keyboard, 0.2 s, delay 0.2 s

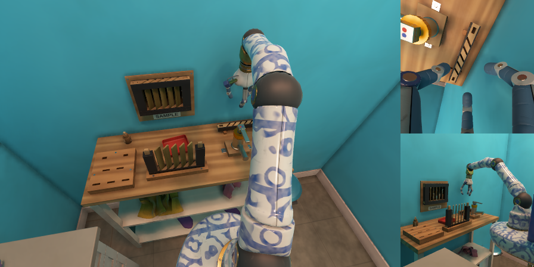R 173 501 661, -1 100 10, -5 -10 99, 62, tips 0 -39 147, 34 19 147, -33 19 146. Base. Camera 708, 0 74 67, 100 0 0

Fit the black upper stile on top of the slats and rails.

> d5 f40 w5
